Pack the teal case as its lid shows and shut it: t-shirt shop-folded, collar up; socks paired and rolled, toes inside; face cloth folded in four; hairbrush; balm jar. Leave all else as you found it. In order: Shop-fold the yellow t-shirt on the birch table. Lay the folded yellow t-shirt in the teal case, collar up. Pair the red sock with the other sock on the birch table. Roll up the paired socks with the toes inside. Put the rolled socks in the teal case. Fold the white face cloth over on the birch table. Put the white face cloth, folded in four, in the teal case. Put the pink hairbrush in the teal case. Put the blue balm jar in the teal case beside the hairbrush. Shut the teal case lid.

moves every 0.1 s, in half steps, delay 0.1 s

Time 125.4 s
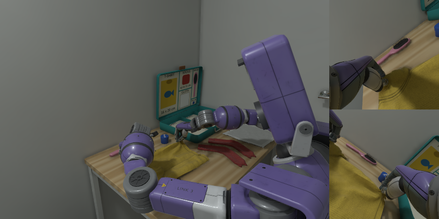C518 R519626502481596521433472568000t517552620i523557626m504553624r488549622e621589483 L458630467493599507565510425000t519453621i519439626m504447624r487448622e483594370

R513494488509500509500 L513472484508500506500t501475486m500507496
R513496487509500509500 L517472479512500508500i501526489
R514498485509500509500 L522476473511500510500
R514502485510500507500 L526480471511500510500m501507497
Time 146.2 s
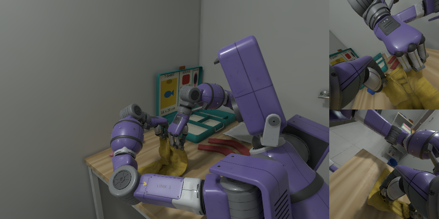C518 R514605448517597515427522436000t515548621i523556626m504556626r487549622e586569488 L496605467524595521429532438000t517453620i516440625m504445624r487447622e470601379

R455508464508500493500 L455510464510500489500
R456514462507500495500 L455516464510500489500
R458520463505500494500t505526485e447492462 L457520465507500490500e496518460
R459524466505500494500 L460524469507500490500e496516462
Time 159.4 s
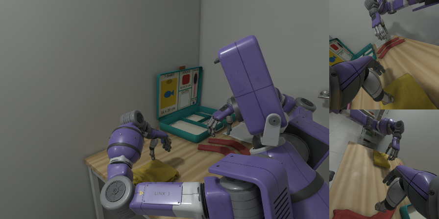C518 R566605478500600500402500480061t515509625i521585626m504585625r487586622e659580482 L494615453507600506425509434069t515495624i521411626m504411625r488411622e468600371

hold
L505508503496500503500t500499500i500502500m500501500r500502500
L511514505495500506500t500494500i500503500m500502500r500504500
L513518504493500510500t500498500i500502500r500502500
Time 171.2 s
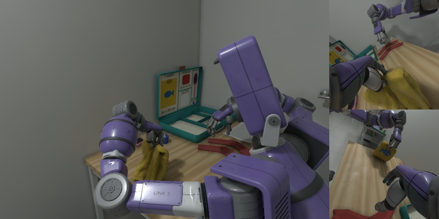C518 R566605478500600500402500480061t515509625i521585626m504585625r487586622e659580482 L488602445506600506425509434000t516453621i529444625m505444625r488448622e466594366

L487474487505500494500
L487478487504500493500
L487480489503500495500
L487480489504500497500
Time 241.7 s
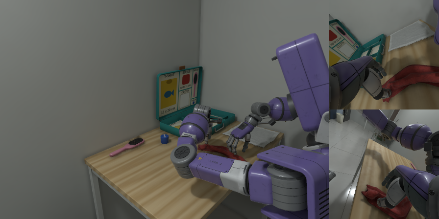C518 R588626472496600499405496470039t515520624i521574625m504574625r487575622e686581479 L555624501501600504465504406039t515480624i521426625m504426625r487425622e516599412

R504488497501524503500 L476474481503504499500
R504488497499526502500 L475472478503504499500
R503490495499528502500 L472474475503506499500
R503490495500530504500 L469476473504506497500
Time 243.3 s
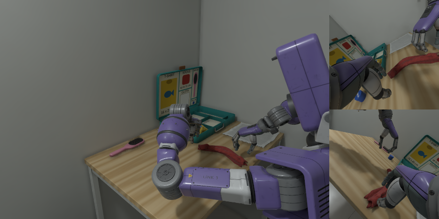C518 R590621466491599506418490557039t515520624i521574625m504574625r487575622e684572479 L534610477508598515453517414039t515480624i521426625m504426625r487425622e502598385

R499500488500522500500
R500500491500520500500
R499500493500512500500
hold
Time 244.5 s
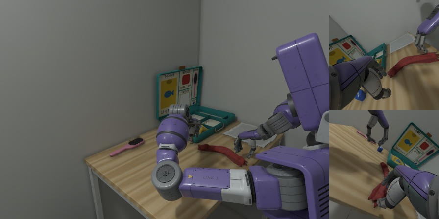C518 R589625464493599509441489580041t514519624i521575625m504575625r487575622e670571481 L534610477508599515453517414039t515480624i521426625m504426625r487425622e502598385

R496522498502526501500
R496524498502526501500
R498526499500516500500
R500526500500508500500
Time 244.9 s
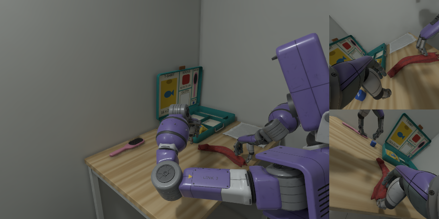C518 R589630464494599511456488589043t514517624i521576625m504576625r487576622e662574482 L534610477508599515453517414039t515480624i521426625m504426625r487425622e502598385

R500524500e490510502
R500524500e495510502
R499522502e497510501
R500520500
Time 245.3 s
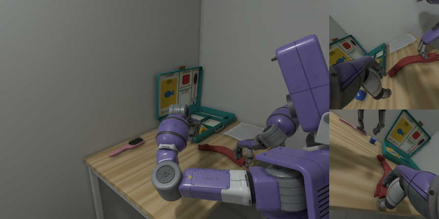C518 R589635464495599511457488589043t514517624i521576625m504576625r487576622e660576482 L534610477508599515453517414039t515480624i521426625m504426625r487425622e502598385

R500512500
Rt501500500
hold
hold
hold
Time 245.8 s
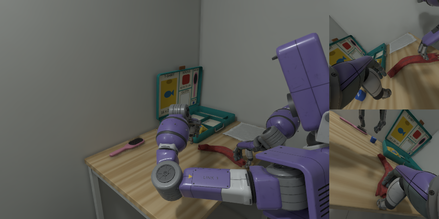C518 R589636464494599510456488589043t514518624i521576625m504576625r487576622e660577482 L534610477508599515453517414039t515480624i521426625m504426625r487425622e502598385

hold
R499506502t501501500i500499500r500496500
R497506505t501506500i500497500m500498500r500494500
R499506506t502511499i499494499m500497499
R498506508t502511499
Rt501512498i500494499m500496499r500498500
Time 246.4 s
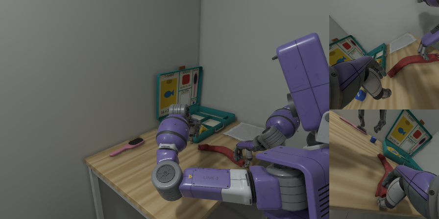C518 R588637464495599510456488589032t515525623i521571625m504573624r487570622e661577482 L534610477508599515453517414039t515480624i521426625m504426625r487425622e502598385

R497504505t501510498i500494499m500495500r500497500
R497502505t500508498i500494499m500495500r500497500
R497500505t500506499i500495500m500496500r500496500
R497500505i500496500m500496500r500496500
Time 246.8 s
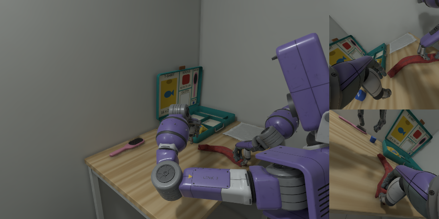C518 R588637466495599511457488589015t516536621i521564624m504568624r487567622e661577482 L534610477508599515453517414039t515480624i521426625m504426625r487425622e502598385

R497500505t500503500i500497500
Rt500504500i500496500m500496500r500496500
R498500504
R497502505t500504499i500496499m500496500r500496500
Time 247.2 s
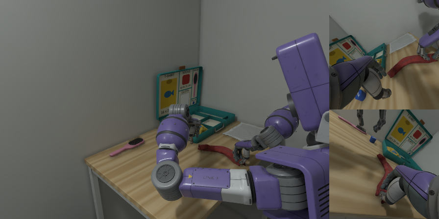C518 R587637467495599511457488589007t516540621i521559624m504564624r487562622e661577482 L534610477508599515453517414039t515480624i521426625m504426625r487425622e502598385

R497502505t500504499i500496499m500496500r500497500
Rt500504499m500497500r500497500
Rm500498500
Rt500504499i500497500m500498500r500498500
Rm500498500
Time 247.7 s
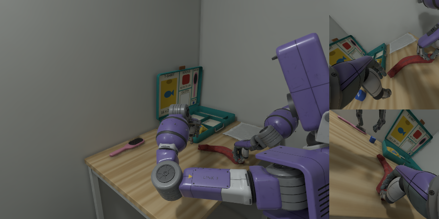C518 R587637467495599511457488589001t516542621i521557624m504560624r487557622e661577482 L534610477508599515453517414039t515480624i521426625m504426625r487425622e502598385

Rt500504499i500496499m500497500r500498500
Rt500505499i500496499r500498500
hold
Ri500495498m500497499r500498499
Rt500506498i499494498
Rr500498500
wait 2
Rt501506498
hold
Rm500498500
hold
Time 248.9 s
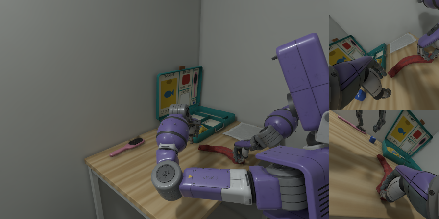C518 R587637467494599511457488589000t516543622i520557625m504557624r487554622e661577482 L534610477508599515453517414039t515480624i521426625m504426625r487425622e502598385

hold
R501494503496500498500i500493498
R499486506493500496500
R496480507489500495500t501507498r500499500
R495478506487500494500m500498500
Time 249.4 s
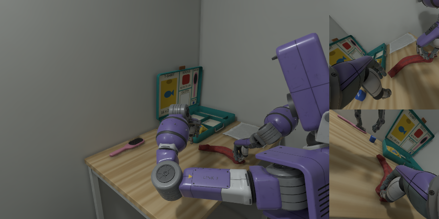C518 R587634468497600506456493590000t516543622i521557625m504555624r487553622e663576482 L534610477508599515453517414039t515480624i521426625m504426625r487425622e502598385

R496482509486500493500i500493498
R495482511486500493500t501508497r500499500
R496484512486500493500i499492497m501498499e504482497
R495486511486500493500r500499500
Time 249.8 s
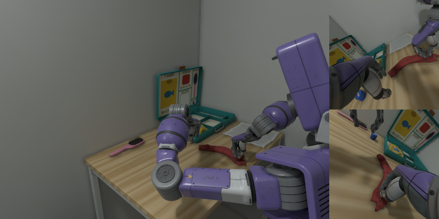C518 R586631470502600496456505590000t516543623i521556625m504554624r487552622e664573482 L534610477508599515453517414039t515480624i521426625m504426625r487425622e502598385

R496490509486500493500m500498499
R496492507489500495500t501509497
R497498505495500497500
R499500502
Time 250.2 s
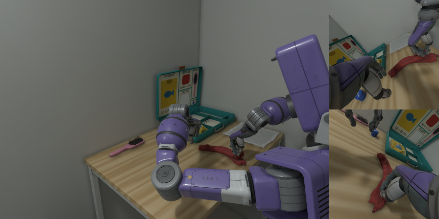C518 R585629471506599488457514589000t515543623i520557625m504554624r487552622e664572482 L534610477508599515453517414039t515480624i521426625m504426625r487425622e502599385

hold
hold
R497498505495500497500
R495498511487500494500i500491497
R494498513484500492500
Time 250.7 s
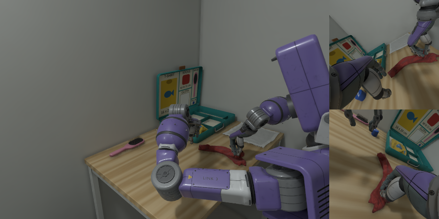C518 R585629471507599486457515589000t515543623i520557625m504554624r487552622e664572482 L534610477508599515453517414039t515480624i521426625m504426625r487425622e502599385

R494498513484500492500
R493498514484500492500r500499500
R492500516482500491500
R491500518480500490500
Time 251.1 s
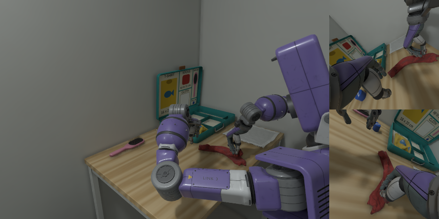C518 R584628474513596474458529586000t516543623i521557625m504554624r487551622e663573482 L534610477508599515453517414039t515480624i521426625m504426625r487425622e502599385

R491502518480500490500
R491504518479500489500
R490504520479500489500
R490506520480500490500e474504498
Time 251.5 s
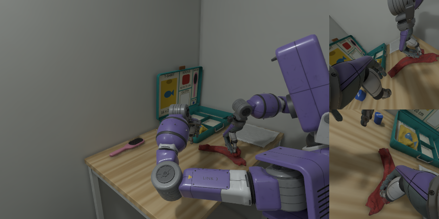C518 R583628477520589460461545580000t516543623i521557625m504554624r487551622e659575482 L534610477508599515453517414039t515480624i521426625m504426625r487425622e502599385

R491510518482500491500
R492510516482500491500
R493512514482500491500
R493510514486500493500
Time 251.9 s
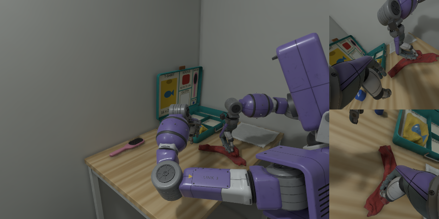C518 R581630480526581447465559573000t516543623i521557625m504554624r487551622e653577482 L534610477508599515452517414039t515480624i521426625m504426625r487425622e502598385

R494510513487500494500
hold
R499502502498500499500
hold
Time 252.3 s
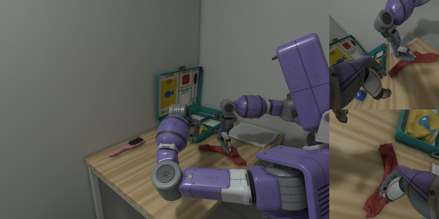C518 R580631482529574440467567567000t516543623i521556625m504554624r487551622e648579481 L534610477508599515453517414039t515480624i521426625m504426625r487425622e502598385

hold
R499502502
R497504505
R496504507
R498504508
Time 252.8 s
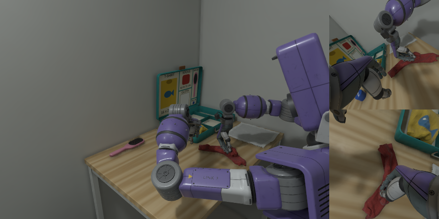C518 R579632483529574440467567567000t516543623i521556625m504554624r487551622e648580481 L534610477508599515453517414039t515480624i521426625m504426625r487425622e502598385

R498506508
R497504505
R498502504t500505498i500494498m500499500r500502500
Rt500498500i500499499m500503501r500506500
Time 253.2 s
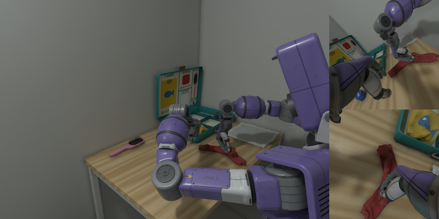C518 R579633485529574440467567567000t516543623i521556625m504554624r487551622e647580481 L534610477508599515453517414039t515480624i521426625m504426625r487425622e502598385

R499500502t499490501i500505500m500507501r500511500
R498498504t499489502m500507501r500508500
R498498504r500505500
Rt500497500
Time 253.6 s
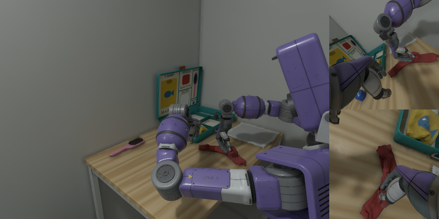C518 R579633485529574440467567567014t515532624i521561625m504561625r487561622e646580481 L534610477508599515453517414039t515480624i521426625m504426625r487425622e502598385

hold
hold
R491492513504500502500t500499500i500501500m500502500r500502500
R485482526509500504500t500498500i500503500m500503500r500503500
R487476522513500506500
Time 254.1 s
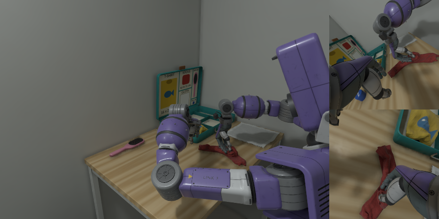C518 R578632486529575441467566567015t515532624i521562625m504562625r487562622e646580481 L534610477508599515453517414039t515480624i521426625m504426625r487425622e502598385

R494474513514500507500t500498500i500502500m500502500r500502500
R502472501516500508500i500501500
R505468494518500509500t500498500i500502500m500502500r500502500e530472502
R506466487518500509500e531466500
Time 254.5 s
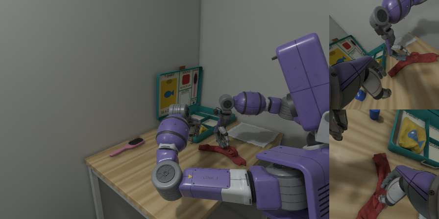C518 R576626490524583450463555575021t515529624i521565625m504565625r487565622e649575481 L534610477508599515453517414039t515480624i521426625m504426625r487425622e502598385

R508466484520500510500t500497500i500502500m500502500r500502500e531472500
R509472482521500511500
R509480478521500511500t500497500i500502500m500502500r500502500
R514490471521500511500
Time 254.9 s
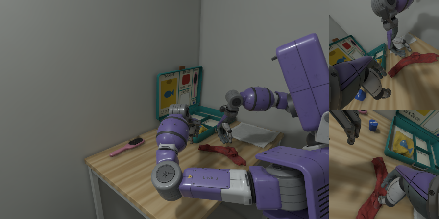C518 R578620487519591462460542582025t515527624i521567625m504567625r487567622e654570481 L534610477508599515453517414039t515480624i521426625m504426625r487425622e502598385

R518498464523500512500i500502500m500502500r500502500
R521502459523500512500
R522506455521500511500t501498500i500502500m500502500r500502500
R524506452520500510500e526486497
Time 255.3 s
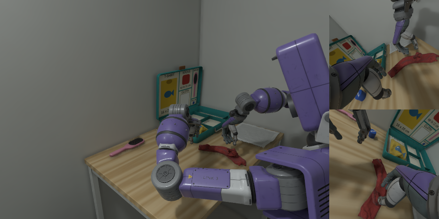C518 R581620479510598481457521588029t515525624i521569625m504569625r487570622e663568481 L534610477508599515453517414039t515480624i521426625m504426625r487425622e502598385

R523506454520500510500i500502500r500502500
R521508459518500509500i500501500
R519512462516500508500t500499501i500501500m500501500
R517516466514500507500
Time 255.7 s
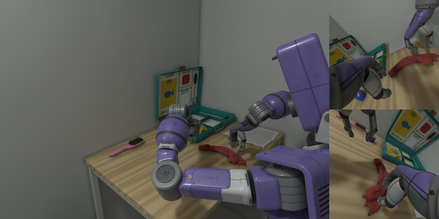C518 R585621471503600494456507590033t515523624i521571625m504571625r487572622e665566480 L534610477508599515453517414039t515480624i521426625m504426625r487425622e502598385

R517522471514500507500t500499500i500501500m500501500
R516528472513500506500
R513528473511500505500
R508518484
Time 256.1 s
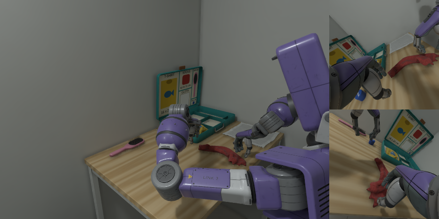C518 R589626464497600506456493590035t515522624i521572625m504572625r487572622e663568481 L534610477508599515453517414039t515480624i521426625m504426625r487425622e502598385

R503506495502500501500
hold
hold
hold
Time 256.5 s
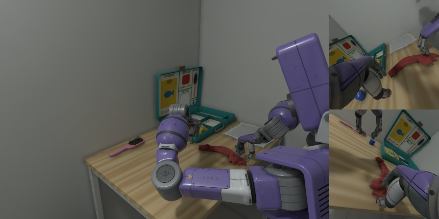C518 R590628463496600508456491590035t515522624i521572625m504572625r487572622e663569481 L534610477508599515453517414039t515480624i521426625m504426625r487425622e502598385

hold
R499500502
hold
R499502502
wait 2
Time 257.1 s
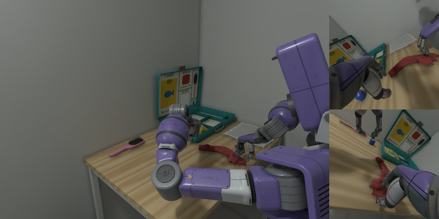C518 R590628463496600508456491590035t515522624i521572625m504572625r487572622e663569481 L534610477508599515453517414039t515480624i521426625m504426625r487425622e502598385

hold
R495498502500508500500i500499500
R490498502500516500500t500501500i500498500m500499500r500499500e470490496
R487498503498520499500t500504500m500498500
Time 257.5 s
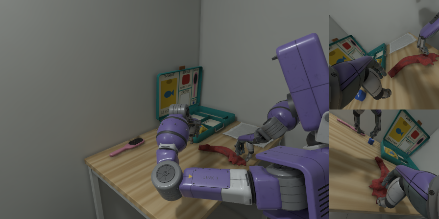C518 R589628463496600508460491591035t515522624i521572625m504572625r487572622e662569481 L534610477508599515453517414039t515480624i521426625m504426625r487425622e502598385

R487498504498522499500t500501500r500498500
R487498504498524499500t500503500i500498500
R484498505498526499500t500507499i500495499m500497499r500498500
R482498504498528499500t500501500i500499500m500499500e457480487
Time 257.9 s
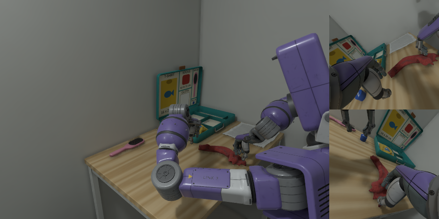C518 R586627464498600507479493597027t515527624i521568625m504569625r487570622e652568480 L534610477508599515453517414039t515480624i521426625m504426625r487425622e502598385

R482498504498528499500t500504499i500498499m500497499r500498500e459470484
R483498507500530500500t500499500i500501500m501500500e459478484
R482500509498530499500t500504499i500498500m500499500e462484486
R481504511498530499500t500498501i500502501m500501501e462490486
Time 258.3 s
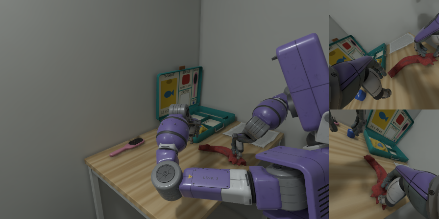C518 R582627466500600505501495600023t515529623i521567625m504568625r487568622e643563477 L534610477508599515453517414039t515480624i521426625m504426625r487425622e502598385

R481508511497530501500t500503500i500499500m500499500e465502489
R484514510497528501500t500497501i500500501m500499500e470518496
R487522507497524501500i500499500e474522498 L500500500
R494526504500514500500e479514496
